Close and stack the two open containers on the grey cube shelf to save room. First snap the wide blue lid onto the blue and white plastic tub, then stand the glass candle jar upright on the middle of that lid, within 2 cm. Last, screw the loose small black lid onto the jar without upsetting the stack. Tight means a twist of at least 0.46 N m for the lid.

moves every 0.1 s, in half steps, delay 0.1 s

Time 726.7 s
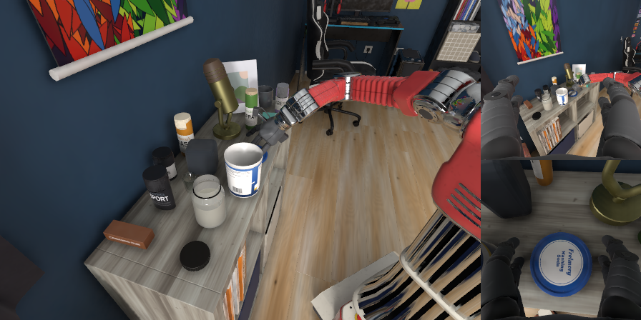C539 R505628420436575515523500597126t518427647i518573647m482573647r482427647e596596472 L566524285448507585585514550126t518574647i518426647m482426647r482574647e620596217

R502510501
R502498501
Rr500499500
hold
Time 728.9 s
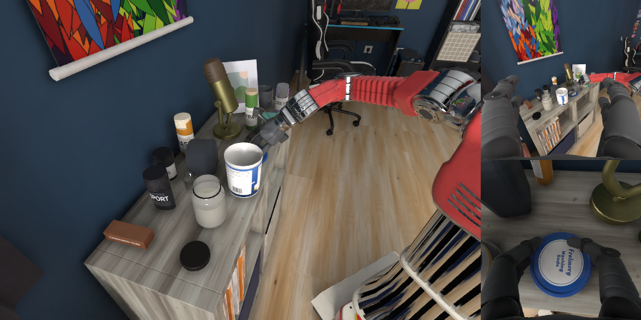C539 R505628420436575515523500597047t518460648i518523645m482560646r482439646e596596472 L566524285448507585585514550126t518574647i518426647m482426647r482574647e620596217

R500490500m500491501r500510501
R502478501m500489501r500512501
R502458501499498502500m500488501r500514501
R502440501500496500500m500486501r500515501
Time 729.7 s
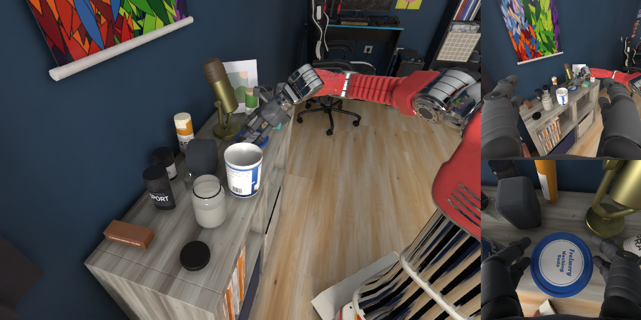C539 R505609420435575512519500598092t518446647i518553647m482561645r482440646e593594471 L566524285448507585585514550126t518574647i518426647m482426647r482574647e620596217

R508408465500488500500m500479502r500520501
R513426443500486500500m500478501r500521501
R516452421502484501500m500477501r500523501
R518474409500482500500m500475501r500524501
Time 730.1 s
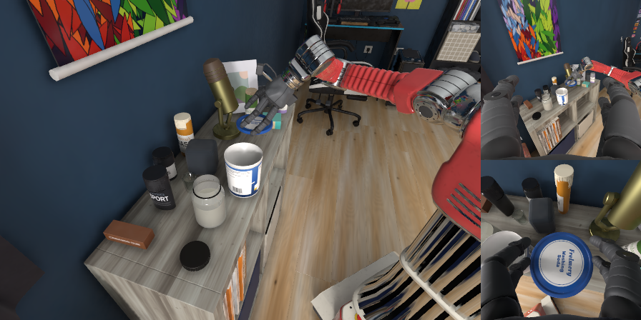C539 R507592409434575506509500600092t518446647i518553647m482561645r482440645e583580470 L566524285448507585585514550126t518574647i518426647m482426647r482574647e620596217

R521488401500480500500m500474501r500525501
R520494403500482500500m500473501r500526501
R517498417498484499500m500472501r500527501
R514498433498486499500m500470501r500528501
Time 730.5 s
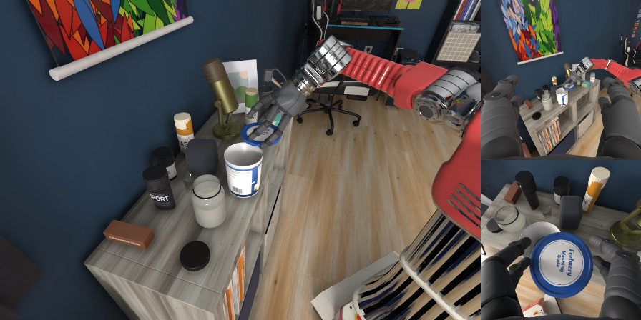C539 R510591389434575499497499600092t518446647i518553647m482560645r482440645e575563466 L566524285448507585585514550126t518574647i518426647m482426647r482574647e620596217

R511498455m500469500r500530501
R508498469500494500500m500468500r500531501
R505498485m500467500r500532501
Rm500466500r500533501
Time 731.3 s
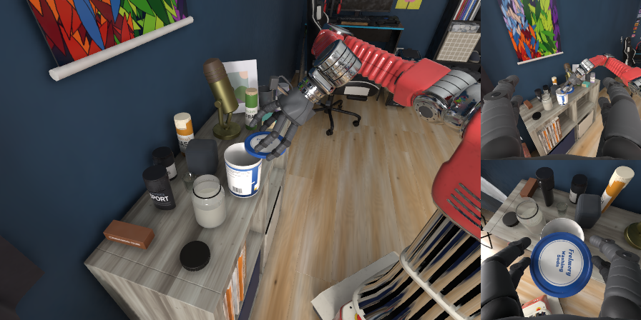C539 R512591382434575495492500600092t518446647i518553647m482560646r482440646e572555463 L566524285448507585585514550126t518574647i518426647m482426647r482574647e620596217

R476500502m500461499r500539499e494504498
R461502502m500460498r500540498
R451506500m500459498r500542498
R448506499498498499500m500458498
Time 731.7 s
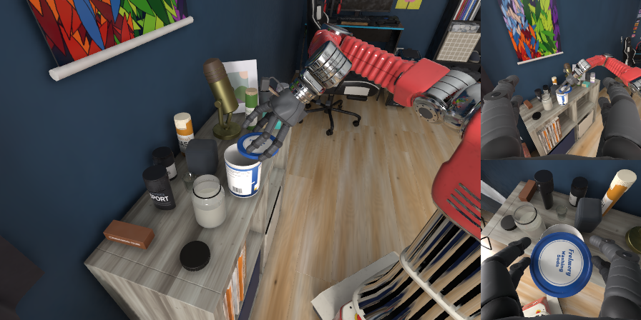C539 R506591382435576495492500600092t518446647i518553647m482559646r482440646e571555462 L566524285448507585585514550126t518574647i518426647m482426647r482574647e620596217

R454510499r500544497
R470516501m500457497r500545496
R490520499499500502500m500456497r500546496
R500518500m500455496
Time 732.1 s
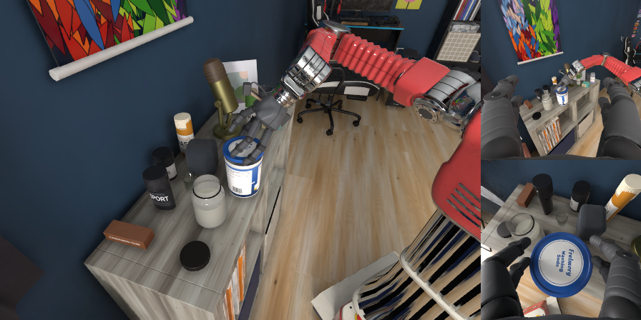C539 R497595382435576494492500600092t518446647i518553647m482559646r482440646e569553460 L566524285448507585585514550126t518574647i518426647m482426647r482574647e620596217

R502512501m500454496r500547496
R502508501
R502506501
hold
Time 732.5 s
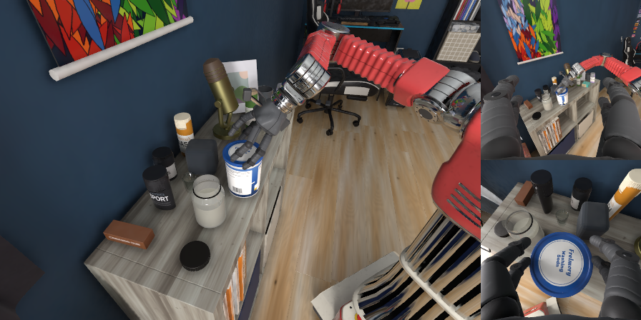C539 R497597382434575494492500600092t518446647i518553647m482559646r482440646e569554460 L566524285448507585585514550126t518574647i518426647m482426647r482574647e620596217

hold
hold
R501502503
hold
R503502505
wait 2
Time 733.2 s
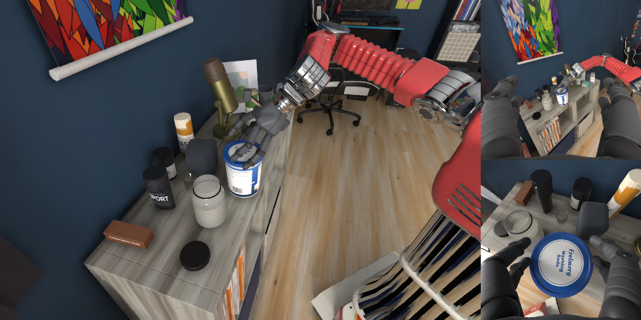C539 R497597382434575494492500600092t518446647i518553647m482559646r482440646e569554460 L566524285448507585585514550126t518574647i518426647m482426647r482574647e620596217

hold
R501502504
hold
R502502507
hold
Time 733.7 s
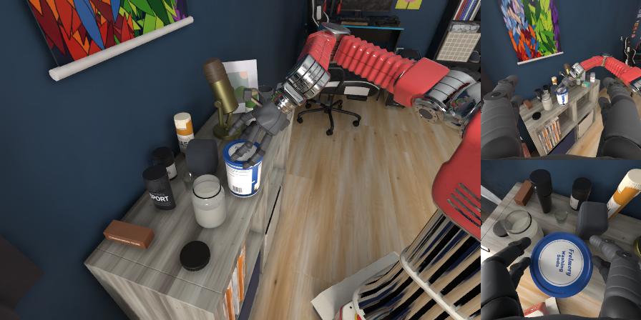C539 R497597382434575494491500600092t518446647i518553647m482559646r482440646e569555461 L566524285448507585585514550126t518574647i518426647m482426647r482574647e620596217

R501502503
hold
hold
R501500503
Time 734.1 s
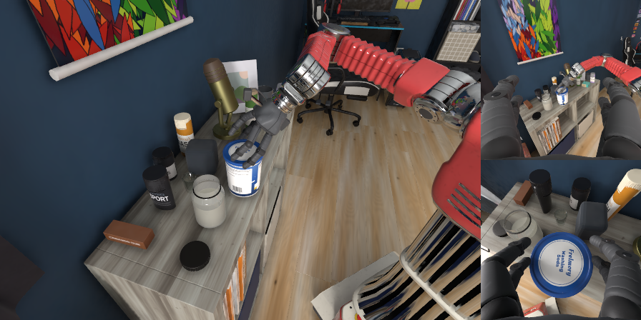C539 R497597383434575494491500600092t518446647i518553647m482559646r482440646e569555461 L566524285448507585585514550126t518574647i518426647m482426647r482574647e620596217

R501496503
hold
hold
hold
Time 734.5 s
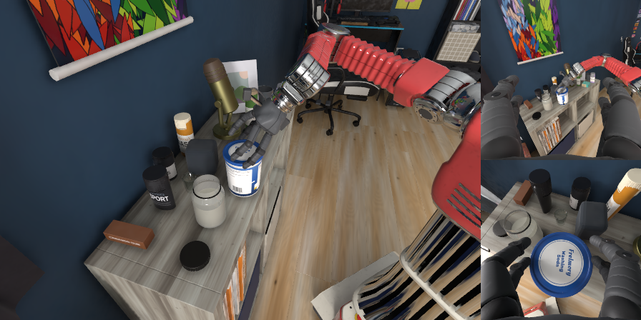C539 R497597383435576494492500600092t518446647i518553647m482559646r482440646e569555461 L566524285448507585585514550126t518574647i518426647m482426647r482574647e620596217

hold
hold
R502496501
R504494501
hold
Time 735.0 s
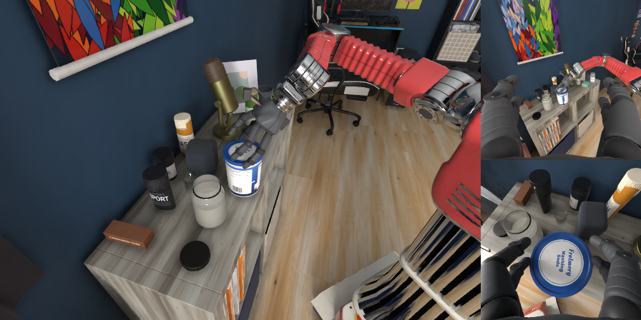C539 R497597383435575494492501600092t518446647i518553647m482559646r482440646e569555461 L566524285448507585585514550126t518574647i518426647m482426647r482574647e620596217

hold
hold
R500500500
R500502500
R502504501
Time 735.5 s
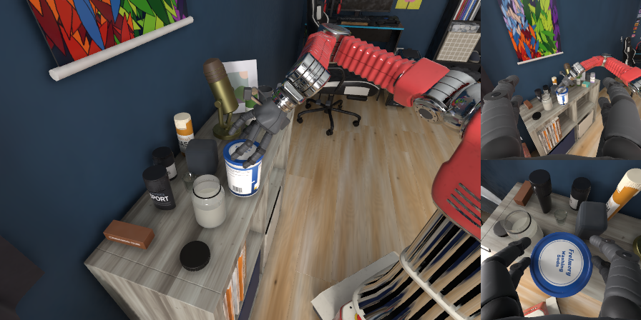C539 R498597383435575494492501600092t518446647i518553647m482559646r482440646e569555461 L566524285448507585585514550126t518574647i518426647m482426647r482574647e620596217

hold
R501500503
hold
R502498501
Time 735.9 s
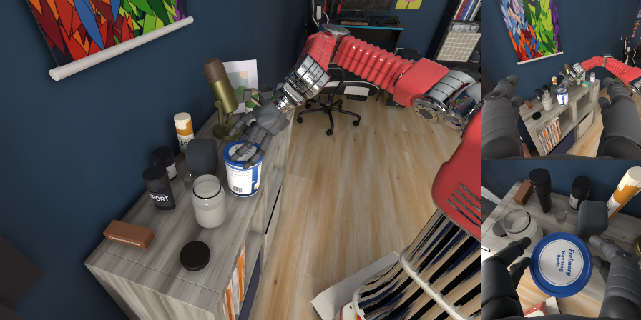C539 R497598383435575494492501600092t518446647i518553647m482559646r482440646e569555461 L566524285448507585585514550126t518574647i518426647m482426647r482574647e620596217

hold
Rt500496500i500505500m500457498r500543498
R504498501t500492500i500508499m500461500r500540500
Rt500489500i500511500m500465503r500536502
R506498502t500489500i500512500m500469505r500532505
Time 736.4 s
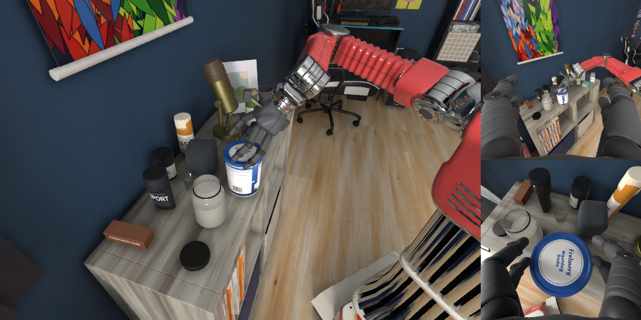C539 R498598383435575494492501600102t518441647i518559647m482560646r482440646e569555461 L566524285448507585585514550126t518574647i518426647m482426647r482574647e620596217

R506498502t500490500i500512500m500475507r500527507
Rt500492500i500509499m500480507r500522507
Rt500494500i500505500m500482506r500519506
Rt500497500m500485505r500517505
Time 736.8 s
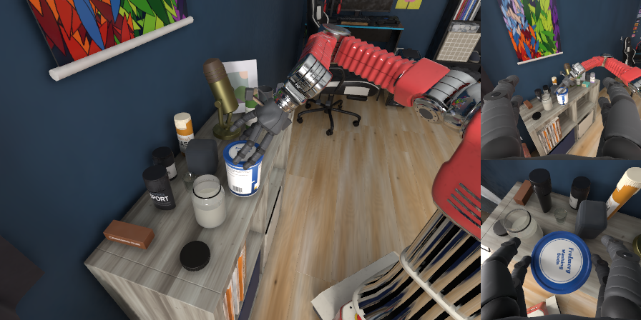C539 R499597383434575494492500600126t518428647i518572646m482560651r482439651e570556462 L566524285448507585585514550126t518574647i518426647m482426647r482574647e620596217

Rm500488503r500514503
Rm500490502r500511502
Rm500493501r500508502
Rm500495501r500506501
Rm500498500r500503500
Rm500501499r500501499
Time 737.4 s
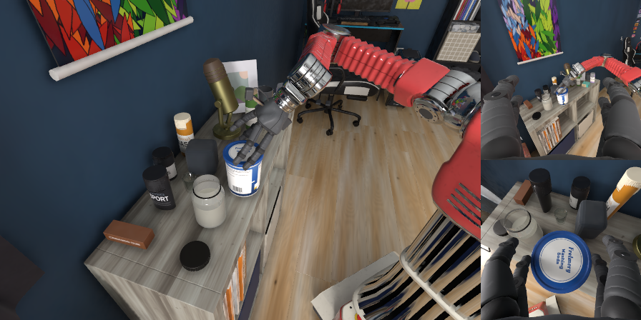C539 R498597383435575494492501600126t518426647i518574647m482561652r482438652e570556462 L566524285448507585585514550126t518574647i518426647m482426647r482574647e620596217

R502500501m500503498r500499499
R502494501m500505498r500497499
R500486500m500507497r500495498
R500480500m500509497r500492497
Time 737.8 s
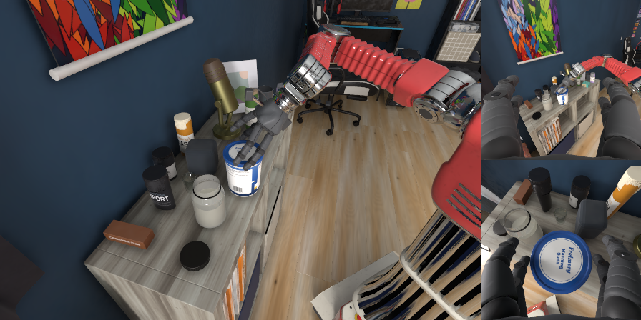C539 R498597383435576494492501600126t518426647i518574647m482565650r482436650e570556462 L566524285448507585585514550126t518574647i518426647m482426647r482574647e620596217

R500478500502500501500m500508497r500491497
R500478500
R500480500
R499486502r500498499
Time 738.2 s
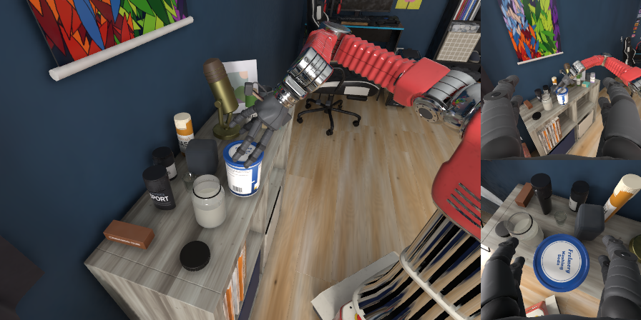C539 R498594383435576495492500600126t518426647i518574647m482573647r482428647e570554461 L566524285448507585585514550126t518574647i518426647m482426647r482574647e620596217

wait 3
Rt500504500i500497500m500497500r500503500
R502496501t500507500i500493500m500493500r500507500
R500496500t500510500i500490500m500490500r500510500
Rt500511500i500490500m500489500r500510500
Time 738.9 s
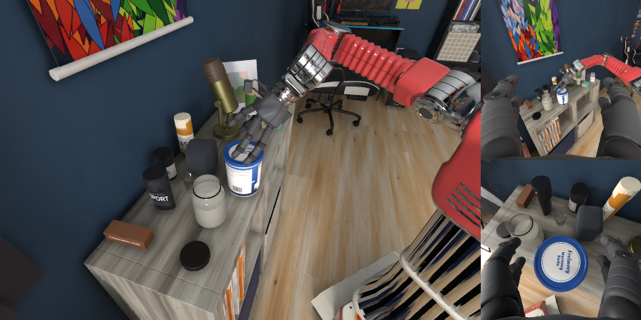C539 R498593383435575495492500600122t518431647i518569647m482569647r482431647e570553461 L566524285448507585585514550126t518574647i518426647m482426647r482574647e620596217

Rt500509500i500490500m500489500r500510500
Rt500507500i500490500m500489500r500511500
Rt500505500i500490500m500489500r500511500
Rt500505500i500490500m500489500r500511500
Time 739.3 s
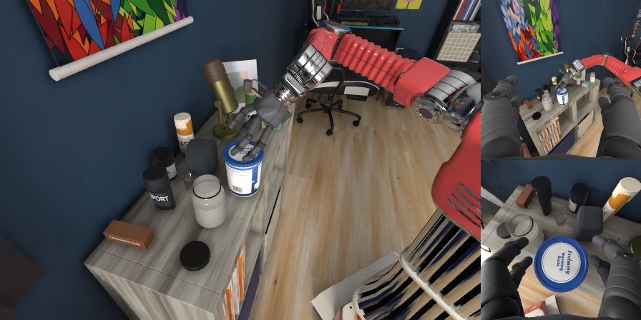C539 R498593383435575495492500600098t518442647i518556647m482555647r482444647e569553461 L566524285448507585585514550126t518574647i518426647m482426647r482574647e620596217

Rt500506500i500490500m500489500r500511500
R500498500t500507500i500490500m500496500r500509500
Rt500508500i500496500m500496500r500504500
R502500501t500508500i500496500m500497500r500503500
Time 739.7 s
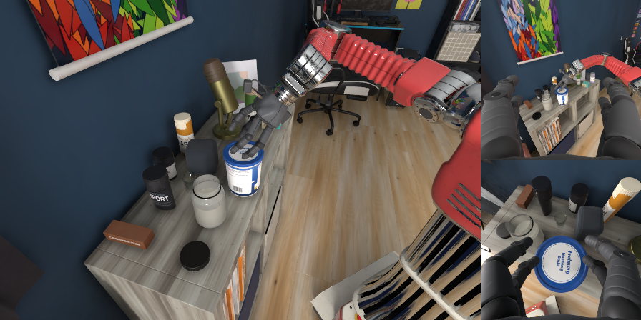C539 R498593383435575495492500600079t518450647i518545647m482545647r482456647e569553461 L566524285448507585585514550126t518574647i518426647m482426647r482574647e620596217

R502502501t500499500i500496500m500495500r500505500
R502502501t500508499i500481497m500481497r500519497
R502504501t500499500i500499500m500499500r500501500
R502504501t500504500i500503500
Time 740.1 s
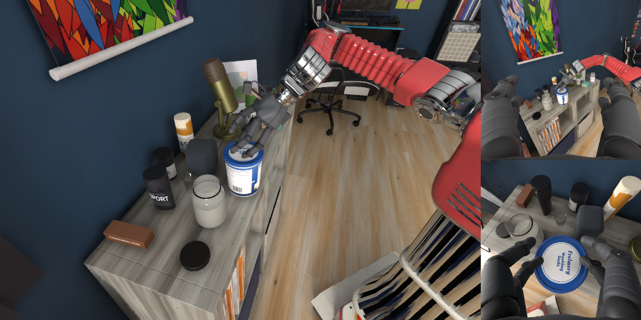C539 R498594383435575495492500600063t518456647i518535646m482535646r482466646e569553461 L566524285448507585585514550126t518574647i518426647m482426647r482574647e620596217

R502506501t500502500i500507501m500507501r500492501
R502508501t500502500i500504500m500504500r500495500
R502510501
R501510503
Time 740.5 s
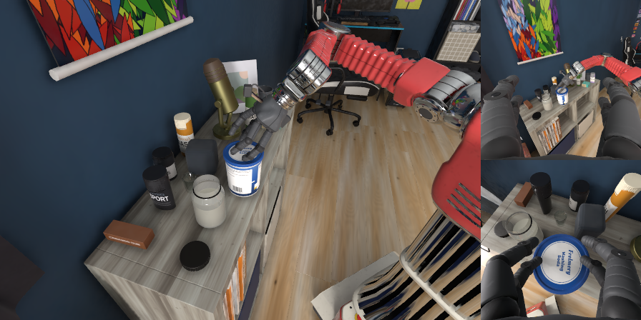C539 R498595383434575495492500600067t518458647i518541647m482541647r482460647e569554461 L566524285448507585585514550126t518574647i518426647m482426647r482574647e620596217

R501514503i500501500
R501518503m500502500r500498500
R501522503
R501526503r500497501
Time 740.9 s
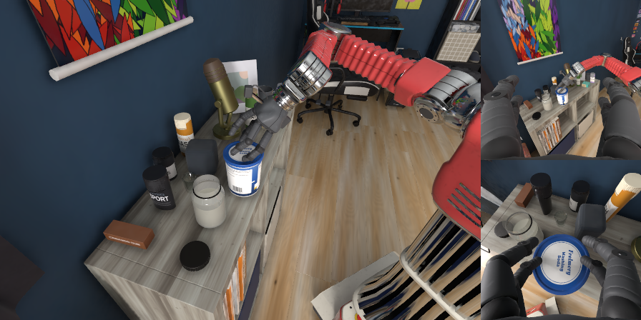C539 R498596383434575494492500600068t518458647i518542647m482541646r482459646e569554461 L566524285448507585585514550126t518574647i518426647m482426647r482574647e620596217

R501530503m500502501
R501534503
hold
Rm500502502r500495502
hold
